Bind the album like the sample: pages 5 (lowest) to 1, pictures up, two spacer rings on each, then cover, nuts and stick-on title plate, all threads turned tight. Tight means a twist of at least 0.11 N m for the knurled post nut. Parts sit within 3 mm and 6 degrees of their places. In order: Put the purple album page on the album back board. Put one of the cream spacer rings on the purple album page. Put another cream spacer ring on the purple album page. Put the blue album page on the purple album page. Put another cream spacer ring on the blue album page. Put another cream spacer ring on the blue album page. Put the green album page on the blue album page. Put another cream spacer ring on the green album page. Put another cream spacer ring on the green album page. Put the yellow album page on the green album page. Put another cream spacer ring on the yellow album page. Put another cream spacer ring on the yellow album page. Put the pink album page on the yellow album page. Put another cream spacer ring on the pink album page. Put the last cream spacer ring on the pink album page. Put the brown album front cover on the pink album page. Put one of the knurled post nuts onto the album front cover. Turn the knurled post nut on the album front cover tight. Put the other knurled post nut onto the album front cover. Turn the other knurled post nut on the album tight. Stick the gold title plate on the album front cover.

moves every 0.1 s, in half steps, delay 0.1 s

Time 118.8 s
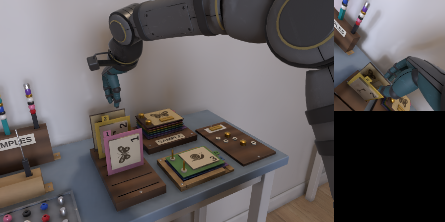C524 R469560392499600503453497588021t513522604i517555605m504558605e542507317

Rt500501500i500499500m500499500
R501504498t500504499i500498499m500498500
Rt500499500i500502500m500501500
R502500501i500502500m500499500
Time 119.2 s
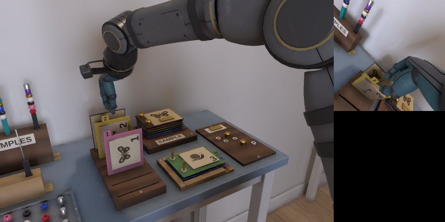C524 R469561392499600503453497588018t513525604i517554605m504557605e542507316

Rt500498501
R502506501
R501522503
R501538503
R499548502
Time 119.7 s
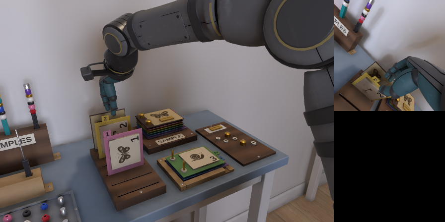C524 R469565392499600503453497588020t513523605i517555605m504556605e542508316

R500550500
R500546500
R502534501
R502520501
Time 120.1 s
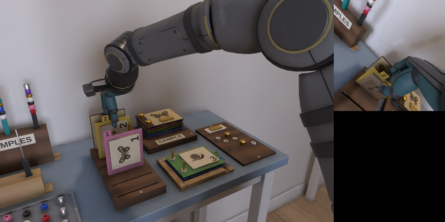C524 R468571392499600502453497588020t513523605i517555605m504556605e541508317

hold
hold
Rt500506500i500497501m500496501
hold
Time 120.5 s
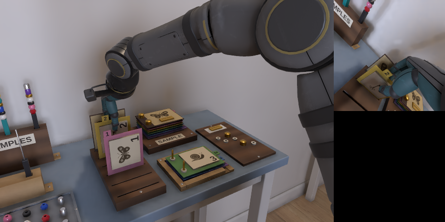C524 R469572392499600503453497588018t513524605i517555605m504555605e541508318

Rt500506500i500495500m500495500
Rt500505500i500493500m500494500
Rt500505500i500494500m500494500
Rt500505500i500494500m500494500
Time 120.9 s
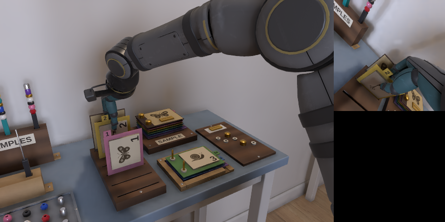C524 R469572392499600503453497588005t513531605i517548606m504548606e541508318

Rt500502499m500499499
Rt500506497i500496498m500498498
Rt501511496i500494497m500497498
Rt501513495i500493496
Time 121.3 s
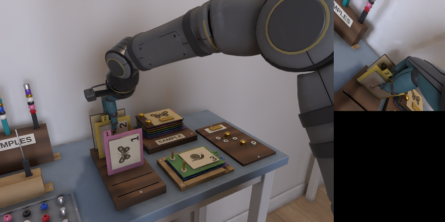C524 R469572392499600503453497588003t513531604i518547606m504547605e541508318

Rt501512496
Ri499493497
Rm500496498
hold
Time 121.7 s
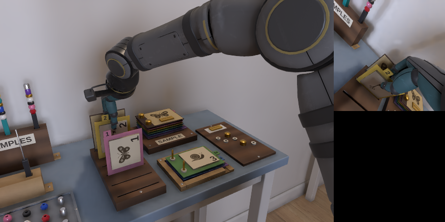C524 R469572392499600503453497588003t513532604i517547605m504547605e541508318

hold
R500480500
R503462502
R514448507
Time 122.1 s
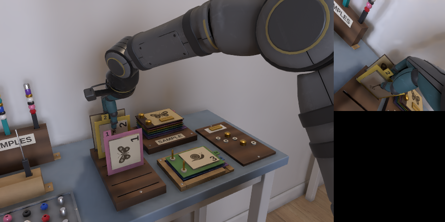C524 R469570392499600503453497588003t513532604i517547605m503547605e541508317

R534446513
R563444521
R593442524499502502500
R610448523491508503500
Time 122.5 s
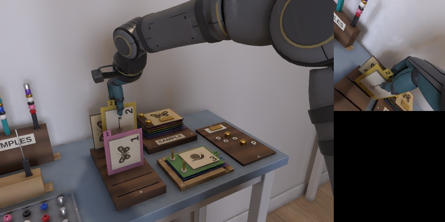C524 R479560395498600502454497589003t513532604i517547605m503547605e546506315

R613458516482516505500
R601474511470528509500
R588484506461538512500
R578494502454546515500e523506520
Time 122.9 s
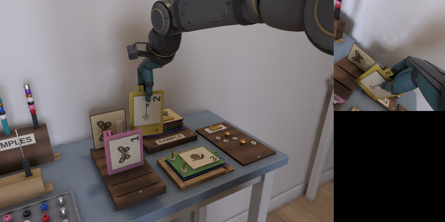C524 R494555396494599490465508593003t513532604i517547605m503547605e551504312

R573500499449548514500
R572506498448548516500
R570508496448548516500
R567514494450548517500
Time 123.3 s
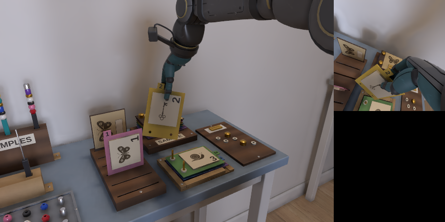C524 R505556395479591465489533594003t513532604i517547605m503547605e555505316

R566516491451548515500
R564522490451546515500
R563526489449546514500
R558530489449546514500
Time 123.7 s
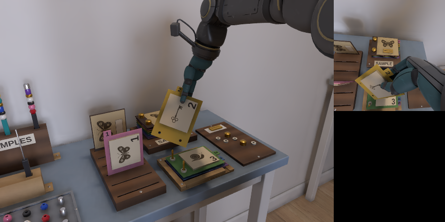C524 R516558393459576450509558581003t513532604i517547605m503547605e558507320

R554534488449548514500
R549536487451548515500
R547540488450548517500
R542544487450546517500
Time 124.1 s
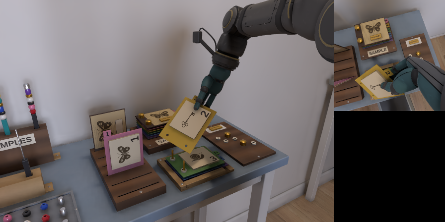C524 R524564391436554445523582553003t513532604i517547605m503547605e562510323

R537548489450546517500
R531552490451546515500
R526554491455542513500
R520554492464532510500
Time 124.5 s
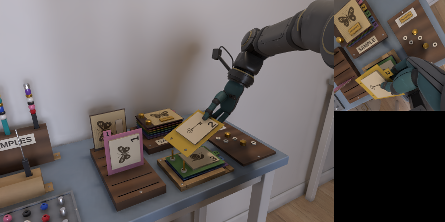C524 R528571389420535451525593525003t513532604i517547605m503547605e566513327

R513550495477520506500
R507534497489510502500
R503518499
R500504500500502500500
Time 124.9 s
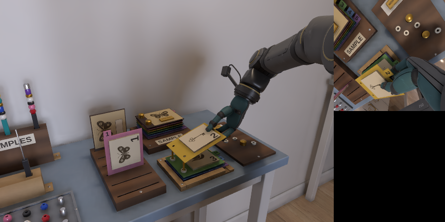C524 R530578389415528455525596513003t513532604i517547605m503547605e568515329

hold
hold
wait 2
R497504501502498501500
R496508499502494504500
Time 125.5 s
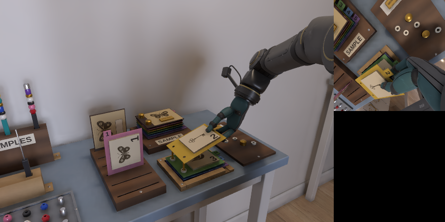C524 R530578389415528455524596513003t513532604i517547605m503547605e568515329

R496514499
R498516499
R500518500
R500518500
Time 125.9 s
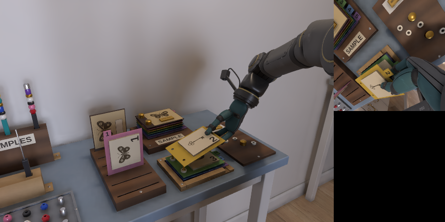C524 R529580388416527453523596515003t513532604i517547605m503547605e568516330

R500524500
R500528500
R500524500
hold
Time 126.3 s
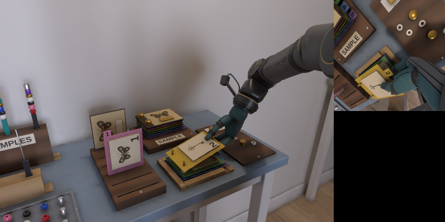C524 R530585388416527453522596515003t513532604i517547605m503547605e568517331

hold
hold
hold
Rt500506498i500496499m500498499
Rt500501500i500499500m500499500
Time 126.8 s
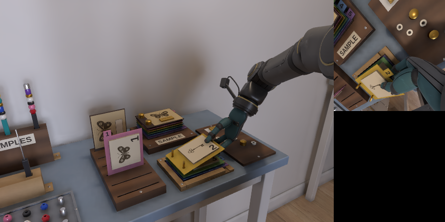C524 R529585388416527453523596515003t513532604i517547605m503547605e568517332

Rt500499500i500501500m500501500
Rt500498500i500501500m500502500
Rt500498500i500502500m500503500
Rt500497500i500503500m500503500
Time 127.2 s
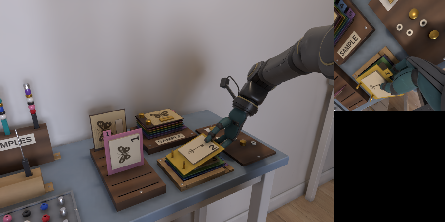C524 R529585388416527453523596515007t513530605i517549606m503549605e568517332

Ri500503500m500503500
hold
hold
hold
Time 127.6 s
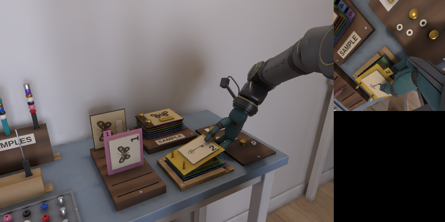C524 R529585388416527453523596515012t513527605i517552606m503552605e568517332

R505498503503500495500
R512498508507500486500
R521498512514500476500
R526498515517500468500
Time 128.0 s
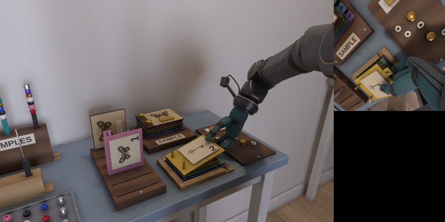C524 R532585390418536455530593519013t513527605i517552606m503552605e567516331

R530498516519500465500
R530498516519500465500
R530496516515500471500
R532496517511498481500
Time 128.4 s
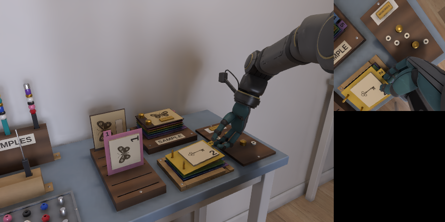C524 R536586392426553459546585527013t513527605i517552606m503552605e564513328

R531496518511488491500
R528496519518474495500t500499500
R523498516526458498500i500501500m500501500
R519498515533448498500
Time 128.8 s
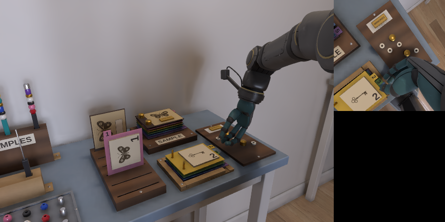C524 R541585395433560456545580540013t513526605i517552606m503552605e565513328

R520498513536444497500
R519498515537442499500
R518498512536442497500
R517498511536444497500e518494488
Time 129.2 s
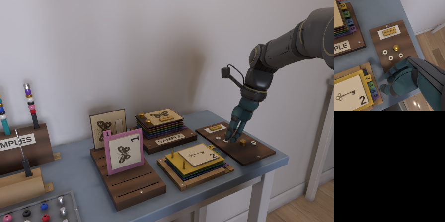C524 R545585397450571450528568568014t513526605i517553606m503553605e566512326

R515498510531450497500
R513498509526460498500
R510500507517472500500
hold
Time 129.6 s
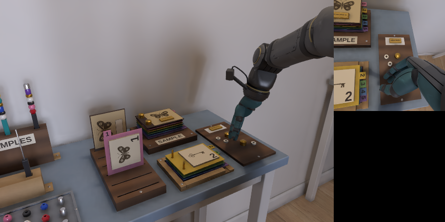C524 R548585399463579451510556582014t513526605i517553606m503553605e568511324

R503500502
hold
R500500500500500500500
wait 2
Rt500496501i500505501m500497498
Rt500485502i499517502m501488488
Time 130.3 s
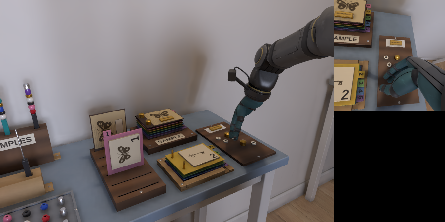C524 R548586399464580451507554584014t513526605i517553606m503553605e569511324

Rt500473501i497529500m501485473
Rt501469498i496529497m501488465
Rt500477496i496520496m501495473
Rt500487497
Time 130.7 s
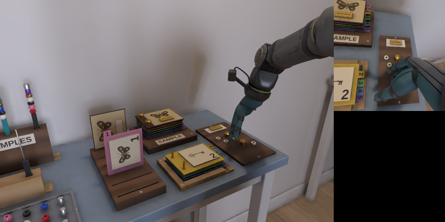C524 R548586399464580451508554584049t513498606i514583606m504536573e569511324

Rm501499495
Rm500500496
R500500500500498500500t500507501i500497501
R503500502506490499500t500510498i500492501
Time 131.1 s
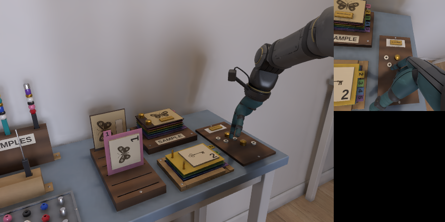C524 R548586399464580451508554584060t513490603i513589604m505536564e569511324

R505500503513480499500t500512494i500489497
R510502507523466498500t500513488i500488491
R512502508527456499500t500511489i500488487
R517504511533448498500t501512492i501490490
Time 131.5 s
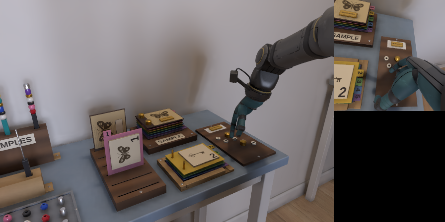C524 R550586400472585455494546589034t513508594i513572597m505536562e570511323

R523506513534446496500t501511496i501490495
R527508513536446497500i501491498
R529508515536446497500i500495500
R532508514534444499500t500501500i501495500
